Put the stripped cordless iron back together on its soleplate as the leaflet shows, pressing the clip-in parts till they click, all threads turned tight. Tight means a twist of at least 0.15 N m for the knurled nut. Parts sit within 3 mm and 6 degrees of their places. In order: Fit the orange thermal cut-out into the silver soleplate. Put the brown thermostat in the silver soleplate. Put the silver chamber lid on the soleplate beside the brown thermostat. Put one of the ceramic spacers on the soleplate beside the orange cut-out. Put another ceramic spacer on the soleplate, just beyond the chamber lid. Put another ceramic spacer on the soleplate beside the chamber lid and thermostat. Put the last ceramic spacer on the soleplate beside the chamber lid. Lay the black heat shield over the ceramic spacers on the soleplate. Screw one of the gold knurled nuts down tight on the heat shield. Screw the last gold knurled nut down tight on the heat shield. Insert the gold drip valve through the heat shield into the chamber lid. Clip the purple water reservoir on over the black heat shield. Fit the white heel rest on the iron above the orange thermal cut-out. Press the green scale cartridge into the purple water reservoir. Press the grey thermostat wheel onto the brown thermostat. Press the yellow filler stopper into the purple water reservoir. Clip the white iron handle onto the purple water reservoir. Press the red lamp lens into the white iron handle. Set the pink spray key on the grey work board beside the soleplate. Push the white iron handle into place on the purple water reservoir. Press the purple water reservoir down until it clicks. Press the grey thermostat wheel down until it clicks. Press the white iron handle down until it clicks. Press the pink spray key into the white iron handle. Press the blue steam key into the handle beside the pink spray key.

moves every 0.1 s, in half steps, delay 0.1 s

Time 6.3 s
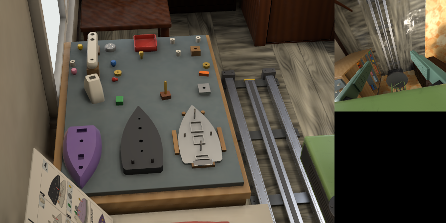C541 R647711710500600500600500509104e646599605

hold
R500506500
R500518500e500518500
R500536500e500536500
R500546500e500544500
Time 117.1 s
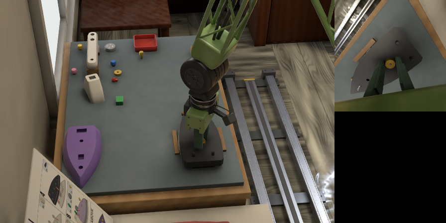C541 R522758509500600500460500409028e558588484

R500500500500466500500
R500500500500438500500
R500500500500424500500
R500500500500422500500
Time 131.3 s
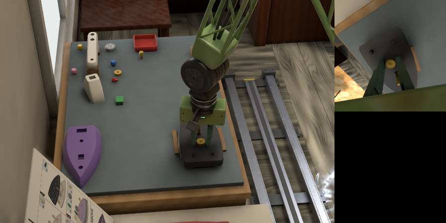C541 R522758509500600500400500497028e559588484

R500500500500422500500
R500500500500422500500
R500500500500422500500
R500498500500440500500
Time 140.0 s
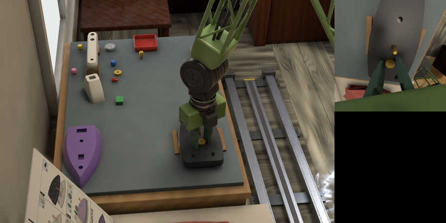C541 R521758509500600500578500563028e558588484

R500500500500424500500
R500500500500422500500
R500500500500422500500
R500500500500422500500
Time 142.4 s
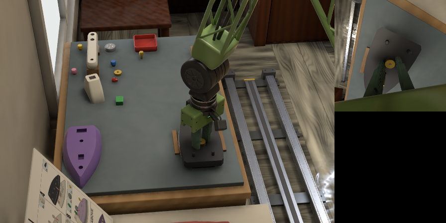C541 R522758509500600500427499431028e558588484

R500500500
R500500500500500500485
R500500500
hold
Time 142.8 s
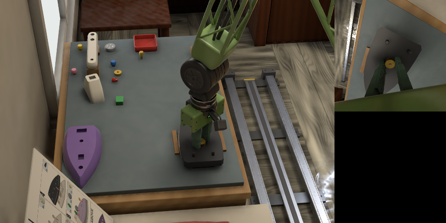C541 R522758509500600500427500431021e558588484

hold
hold
hold
R500500500500500500490
hold
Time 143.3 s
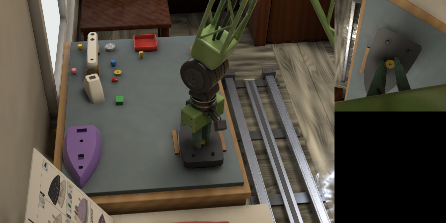C541 R522758509500600500427500431020e558588484

hold
hold
hold
R500500500500534500500
R500500500500568500500
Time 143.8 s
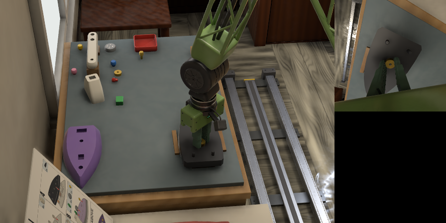C541 R522758509500600500425500434020e558588484

R500500500500578500500
R500500500500578500500
R500500500500578500500
R500500500500578500500
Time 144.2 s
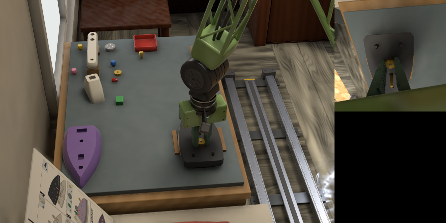C541 R521758509500600500401500488020e558588484

R500500500500578500500
R500500500500578500500
R500500500500578500500
R500500500500578500500
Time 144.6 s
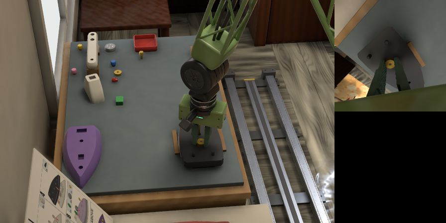C541 R521758509500600500411500547020e558588484

R500500500500578500500
R500500500498578501500
R500500500498578501500
R500500500499578498500
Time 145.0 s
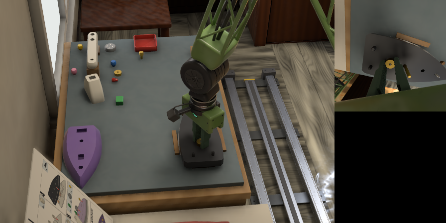C541 R521758509499600500454500589020e558588484

R502500499499578498500
R500498500500578500500
R500498500500578500500
R500498500500578500500
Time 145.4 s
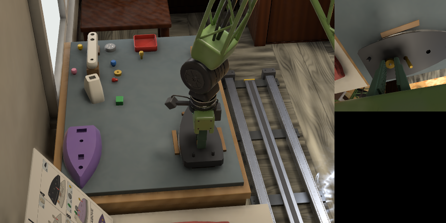C541 R521758509500600500512500599020e558588484

R500498500500578500500
R500498500500578500500
R500498500498578501500
R500498500498578501500
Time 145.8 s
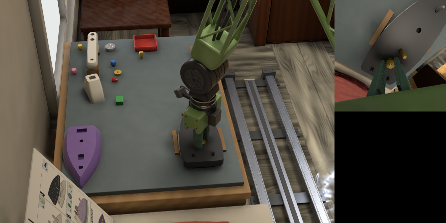C541 R521758509500600500566500575020e558588484

R500498500500578500500
R500498500500578500500
R500498500498578501500
R500498500500578500500
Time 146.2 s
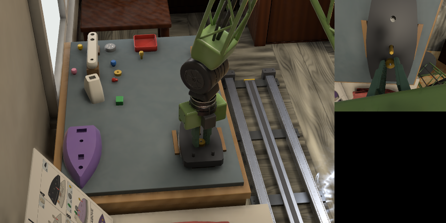C541 R522758509500600500597500524020e558588484

R500498500500578500500
R500498500500578500500
R500498500500578500500
R500498500500578500500
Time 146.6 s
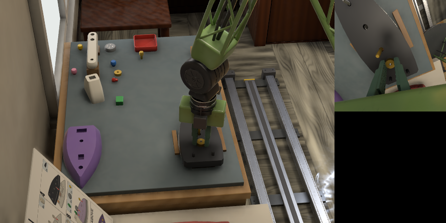C541 R522758509500600500594500465020e558588484

R500498500500576500500
R500498500500560500500
R500498500500538500500
R500498500500528500500
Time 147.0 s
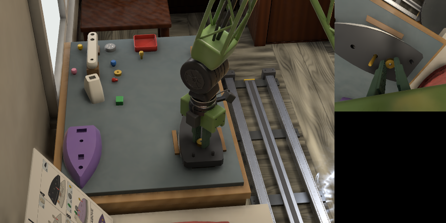C541 R522758509500600500565500424020e558588484

R500498500500528500500
R500498500498528501500
R500498500498526501500
R500500500500500500500
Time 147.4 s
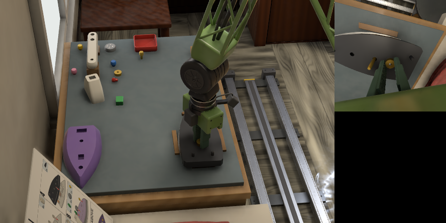C541 R521758509499600500549500413020e558588484

hold
hold
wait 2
R500500500500500500500
R500500500500514500500
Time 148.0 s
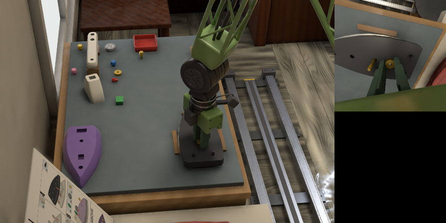C541 R522758509500600500550500413020e558588484

R500500500500530500500
R500500500500538500500
R500500500500538500500
R500500500500524500500
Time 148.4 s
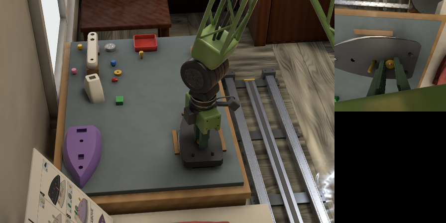C541 R521758509499600500531500405020e558588484

hold
hold
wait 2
R500500500500504500510
hold
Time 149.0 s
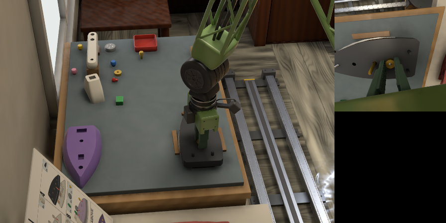C541 R521758509499600500525500403020e558588484

hold
hold
R500486500
R500458500
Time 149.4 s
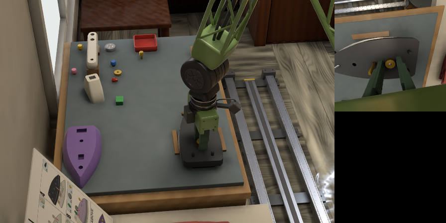C541 R521758509500600500524500403030e559587484

R492432508500496500500
R479422522500492500500
R458436544500484500500
R440462563500476500500
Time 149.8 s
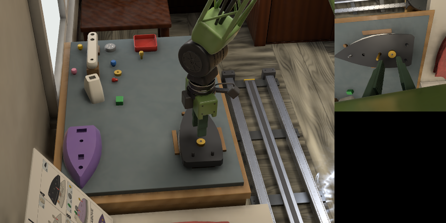C541 R518743513499600500528500404030e568581479

R427486574500472500503
R427496579500472500500
R430500582500470500500
R431504584500470500500
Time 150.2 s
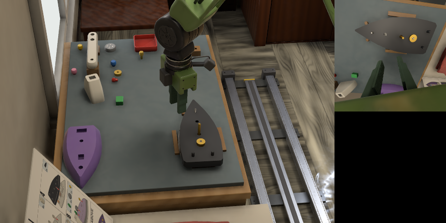C541 R503739530500600499548500412033e561588487

R431506584501470502500
R434506585503468501500
R437506587503468501500
R437506587501468502500
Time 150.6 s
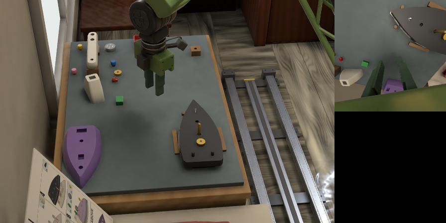C541 R488740549500600500568500427033e552598498

R440506589500466500500
R442506590500466500500
R446506593501464502500
R447506594501464502500
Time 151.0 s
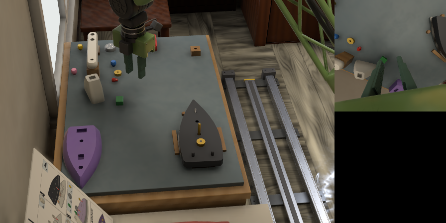C541 R475741569500600499585499447033e544611510

R450510593503464501500
R455518593503464501500
R463534583501466502500
R473560564501474502500
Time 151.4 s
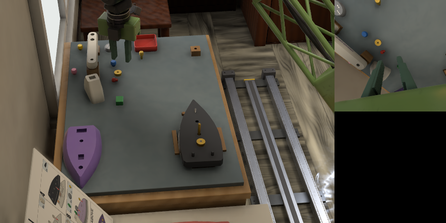C541 R464744589500600500596500472033e538627523

R484570539501484502500
R494560516
R499542503502498499500
R499524498
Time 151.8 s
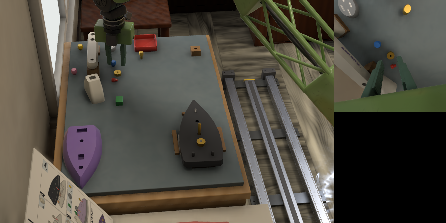C541 R461758597499600499598500483033e534636528

R500514500
hold
hold
hold
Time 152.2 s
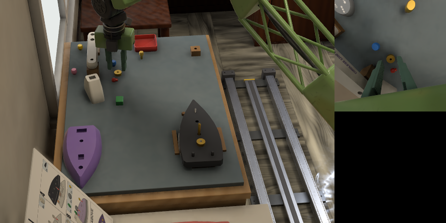C541 R461760597500600500599500483033e533637528

hold
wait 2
R502512499
R502524499500502500500
R501526502
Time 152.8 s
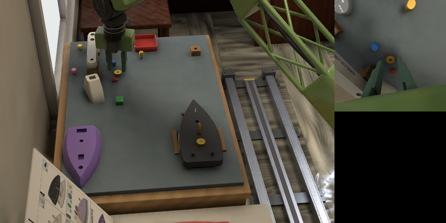C541 R462763597500600500598500482033e533638529

R500518500
R502510499
hold
hold
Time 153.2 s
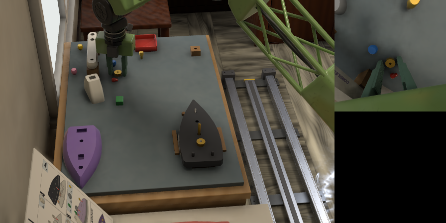C541 R462766597500600500598500482033e532640529

R500500500500500500480
hold
hold
hold
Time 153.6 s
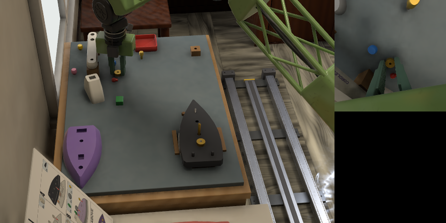C541 R462766597500600500598500482022e532640530

hold
hold
hold
hold
R500474500
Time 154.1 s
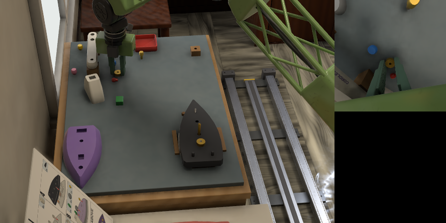C541 R462766597500600500598500482021e532640530

R503448497500498500500
R513424486500490500500
R527418476500482500500
R542424460500478500500
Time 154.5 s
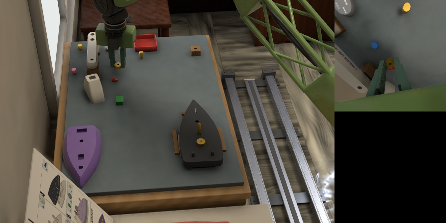C541 R464753595500600500599500487021e537629525

R552438450500474500500
R560454442500474500500
R567466437499474498500
R570478434499472498500
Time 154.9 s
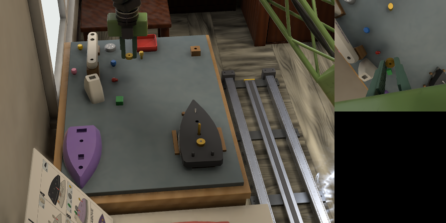C541 R476741583499600501600501507021e548612515

R569488432497472499500
R571494431497472499500
R571498433500472500500
R571500431500474500500
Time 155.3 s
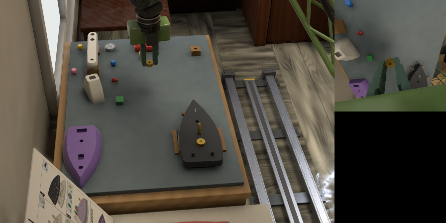C541 R491738568499600500596501528021e557599505

R571502431499474498500
R570508434499472498500
R570510434499474498500
R568516434499478498500
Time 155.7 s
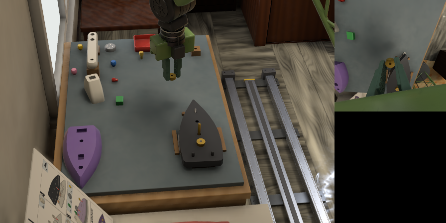C541 R507740552499600500588500548021e565590497

R560522442500484500500
R542528460498490501500
R522528480
R508522492
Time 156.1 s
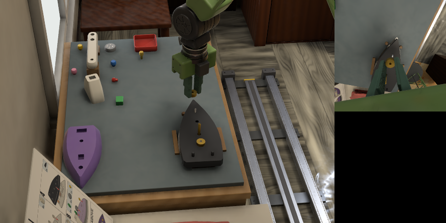C541 R518745542499600500582501557021e568588495

R502512499
R500506500
hold
hold
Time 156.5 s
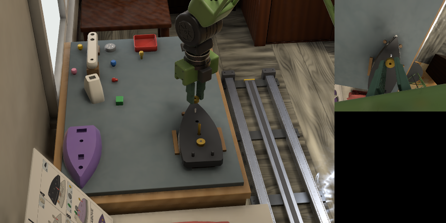C541 R519747541499600500582501557021e567589496

hold
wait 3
R501506502501500497500
R503512503
R503518503
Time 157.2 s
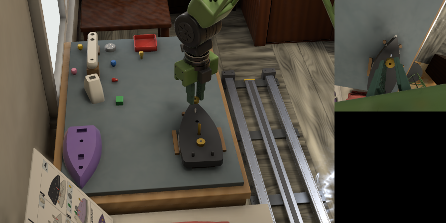C541 R519749541500600500582500557021e566589497

R503518501
R500518500
R500516500
R500516500
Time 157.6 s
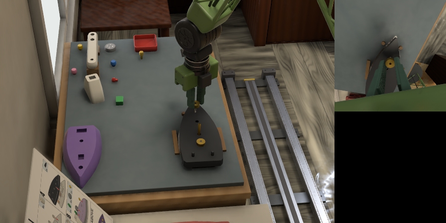C541 R519753542500600500582500557021e564591499

R500518500
R500518500
R500516500
R500510500
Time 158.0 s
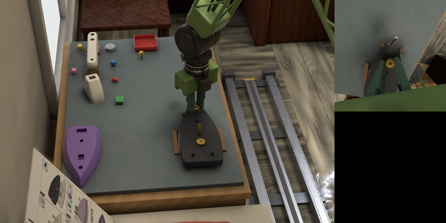C541 R519757542500600500582500557021e562594501

hold
hold
R500500500500534500500
R500500500500568500500
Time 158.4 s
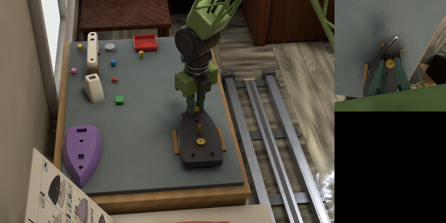C541 R519757541500600500588500548021e562594501

R500500500500580500500
R500500500502580499500
R500500500502580499500
R500500500500580500500
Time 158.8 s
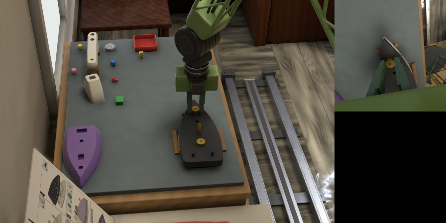C541 R519757542501600501599500488021e562594501

R500500500500580500500
R500500500500580500500
R500500500500582500500
R500500500500582500500
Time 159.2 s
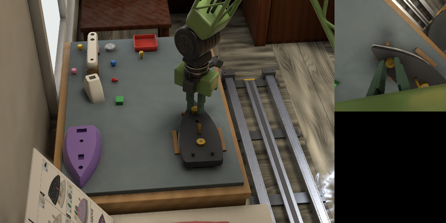C541 R519757541501600500574500432021e562594501

R500500500500580500500
R500500500502580499500
R500500500502580499500
R500500500501580502500
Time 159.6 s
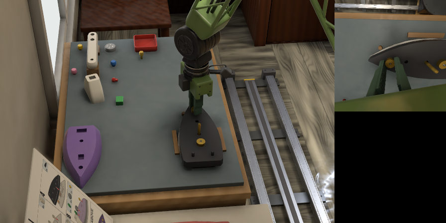C541 R519757541501600500520500402021e562594501

R500500500501580502500
R500500500502582499500
R500500500502582499500
R500500500500562500500
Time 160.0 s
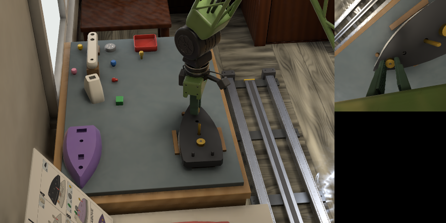C541 R519757541500600500459500409021e562594501

R500500500500528500500
hold
hold
R500500500500500500510
R500500500500500500507
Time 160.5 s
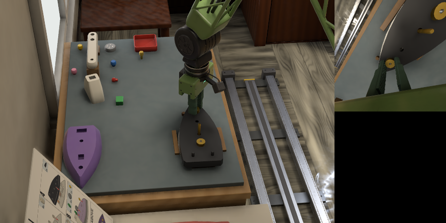C541 R519757541500600500448500415021e562594501

hold
hold
R500500500500494500500
R500500500500466500500
